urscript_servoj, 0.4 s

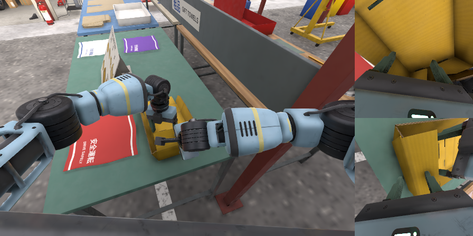R joints 95 18 -104 105 44 -67 -12, 473 11 883, 46 19 -87, 80 33 50, 56. L joints 91 11 -92 55 -89 82 -153, 549 79 852, -18 -8 -98, -28 -95 13, 91. Torso joints 476. Base. Camera 143 4 1395, 66 3 -75, 5 -100 0
servoj([1.6581, 0.3132, -1.8134, 1.8398, 0.7673, -1.1746, -0.2078]) # right
rq_move(125) # right
servoj([1.5949, 0.1949, -1.6010, 0.9641, -1.5591, 1.4301, -2.6749]) # left
rq_move(43) # left
set_torso([0.476])
set_base([0.000, 0.000, 0.0000])

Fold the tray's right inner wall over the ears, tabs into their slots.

servoj([1.6518, 0.2994, -1.8143, 1.8017, 0.7874, -1.1620, -0.2315]) # right
rq_move(124) # right
servoj([1.5887, 0.1847, -1.6062, 0.9452, -1.5666, 1.4215, -2.6925]) # left
rq_move(42) # left
set_base([0.000, 0.000, 0.0003])
